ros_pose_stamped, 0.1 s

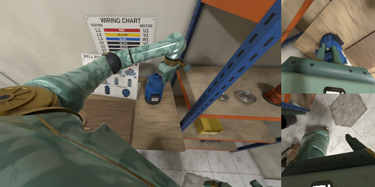R 258 -288 -13, 0 -1 -100, -12 -99 1, 110. L 545 171 212, 0 0 -100, -93 36 0, 20. Base. Head 36 50. Camera 121 45 594, 52 38 -77, 59 -81 0
right_pose: {position: {x: 0.2582, y: -0.2881, z: -0.0130}, orientation: {x: 0.998, y: -0.059, z: -0.001, w: 0.004}}
right_gripper: {position: 0.1100}
left_pose: {position: {x: 0.5455, y: 0.1712, z: 0.2123}, orientation: {x: 0.567, y: -0.823, z: -0.002, w: 0.001}}
left_gripper: {position: 0.0204}
base: {forward: 0.0000, left: 0.0000, turn_left: 0.000}
head: {pan: 0.630, tilt: 0.873}

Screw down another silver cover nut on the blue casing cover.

right_pose: {position: {x: 0.2578, y: -0.2880, z: -0.0129}, orientation: {x: 0.998, y: -0.059, z: -0.001, w: 0.004}}
left_pose: {position: {x: 0.5467, y: 0.1717, z: 0.2119}, orientation: {x: 0.705, y: -0.709, z: -0.002, w: 0.002}}
left_gripper: {position: 0.0241}
